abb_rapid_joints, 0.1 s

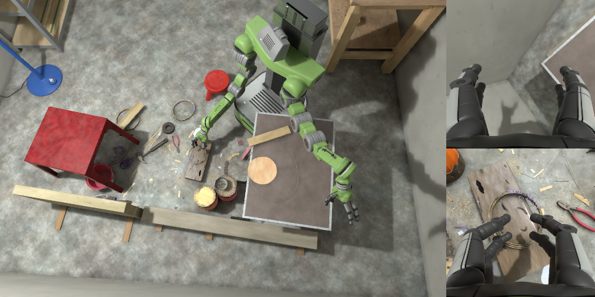R joints -5 -8 34 59 19 -55 97, 615 -142 123, 60 10 -79, 18 -98 2, 32, tips 18 -24 146, 18 24 146, -18 24 147, -18 -24 147. L joints 63 91 16 37 53 -133 68, 403 803 800, 33 53 -78, -7 -81 -58, 126, tips 18 74 147, 18 -74 147, -18 -74 147, -18 74 147. Torso joints 103. Camera 861 624 2246, -17 -28 -95, -74 67 -6
T_ROB_R: MoveAbsJ [-4.5,-7.7,33.8,58.5,18.5,-54.9,96.6], vmax, fine, tool0;
T_ROB_R: g_MoveTo 31.6;
T_ROB_R: Set_thumb [18.4,-23.7,146.4];
T_ROB_R: Set_index [18.4,23.9,146.2];
T_ROB_R: Set_middle [-18.4,23.6,146.5];
T_ROB_R: Set_ring [-18.4,-24.1,146.6];
T_ROB_L: MoveAbsJ [63.2,91.1,15.8,36.7,52.6,-132.9,67.7], vmax, fine, tool0;
T_ROB_L: g_MoveTo 126.1;
T_ROB_L: Set_thumb [18.4,74.0,146.6];
T_ROB_L: Set_index [18.4,-74.1,146.5];
T_ROB_L: Set_middle [-18.4,-74.1,146.5];
T_ROB_L: Set_ring [-18.4,74.1,146.5];
Set_torso [102.6];

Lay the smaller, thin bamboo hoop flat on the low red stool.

T_ROB_R: MoveAbsJ [-8.8,-2.7,31.5,54.0,19.4,-52.7,94.6], vmax, fine, tool0;
T_ROB_R: g_MoveTo 31.7;
T_ROB_R: Set_thumb [18.4,-24.2,146.3];
T_ROB_R: Set_index [18.4,23.9,146.1];
T_ROB_R: Set_middle [-18.4,23.7,146.6];
T_ROB_R: Set_ring [-18.4,-24.2,146.5];
